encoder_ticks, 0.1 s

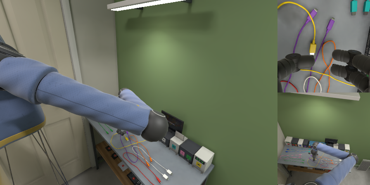R joints 56 49 -80 116 -79 -41 161, 642 -249 83, 26 -4 -97, 95 -18 26, 29, tips 0 -28 159, 15 24 160, -15 24 160. Torso joints 891. Base. Camera 37 -882 814, 69 60 -41, 66 -75 1
2683,2604,1137,3364,1155,1577,3880,29,0,-28,159,15,24,160,-15,24,160,891,0,0,2048

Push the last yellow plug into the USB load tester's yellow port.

2731,2600,1094,3339,1146,1669,3909,24,0,-26,159,15,22,160,-15,22,160,891,0,0,2048
